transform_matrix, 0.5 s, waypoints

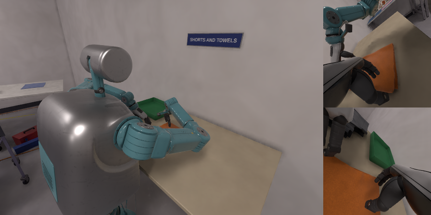R 559 24 898, 14 -8 -99, 60 80 2, 55, tips 15 12 125, 21 82 126, 4 82 126. L 404 132 887, 0 0 -100, -41 91 0, 56, tips 15 -12 125, 22 -82 125, 4 -83 125. Base. Camera -155 -526 1438, 69 59 -42, 66 -75 2
right matrix: -0.787 0.601 0.139 0.559 0.595 0.799 -0.082 0.024 -0.160 0.018 -0.987 0.898; gripper: 0.055; thumb: 0.015 0.012 0.125; index: 0.021 0.082 0.126; middle: 0.004 0.082 0.126
left matrix: -0.910 -0.414 0.000 0.404 -0.414 0.910 0.005 0.132 -0.002 0.004 -1.000 0.887; gripper: 0.056; thumb: 0.015 -0.012 0.125; index: 0.022 -0.082 0.125; middle: 0.004 -0.083 0.125
base: 0.000 0.000 0.000

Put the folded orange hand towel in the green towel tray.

right matrix: -0.365 0.930 0.042 0.430 0.929 0.366 -0.051 -0.037 -0.063 0.020 -0.998 0.893; thumb: 0.015 0.012 0.124
left matrix: -0.600 -0.800 0.006 0.399 -0.800 0.600 0.005 0.117 -0.007 -0.001 -1.000 0.885; thumb: 0.016 -0.011 0.125; index: 0.021 -0.082 0.125; middle: 0.004 -0.082 0.125
